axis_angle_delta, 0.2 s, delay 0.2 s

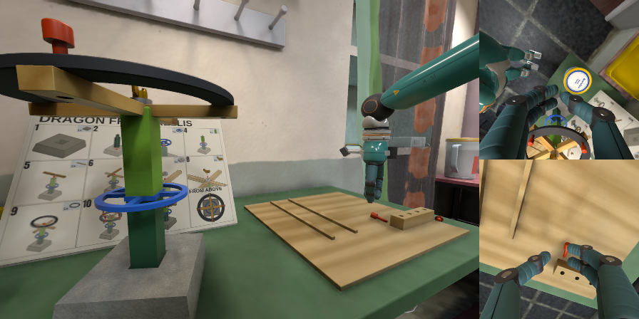R 309 -642 82, -1 0 -100, 15 -99 0, 25, tips 0 -22 146, 12 20 147, -12 20 146. L 386 154 373, 0 0 -100, 96 28 0, 3, tips 0 11 145, 12 -9 146, -12 -9 146. Base. Head -40 6. Camera 178 -59 230, 76 -64 -11, -64 -76 0

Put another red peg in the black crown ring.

right position: -0.2 -2.0 -3.4; rotation: -0.04 -0.07 1.00 5.1; gripper: 2.5; thumb: 0.0 0.0 -0.1; index: 0.0 0.0 0.0; middle: 0.0 -0.1 0.0
left position: 0.0 0.0 0.0; thumb: 0.0 0.0 0.0; index: 0.0 0.1 0.0; middle: 0.0 -0.1 0.0
base: 0.0 0.0 0.0
